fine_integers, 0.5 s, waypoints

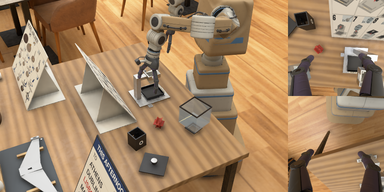R 260 -121 81, 19 0 -98, -1 100 0, 120, tips 0 -69 146, 0 68 146. L 408 411 191, 18 9 -98, 49 -87 1, 122, tips 0 70 146, 0 -69 146. Base. Camera 471 1727 1171, -3 -78 -63, -100 5 -1
26017,-12120,8078,-197,29497,29,12026,0,-6861,14635,0,6824,14625,40766,41077,19068,-29806,-7804,-3101,12187,0,6970,14580,0,-6878,14641,0,0,0

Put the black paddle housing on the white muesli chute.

26012,-12118,8079,-195,29491,27,12040,0,-6856,14637,0,6832,14618,45192,59405,13932,-28936,-9378,-3788,12195,0,6899,14645,0,-6851,14674,0,-10,0
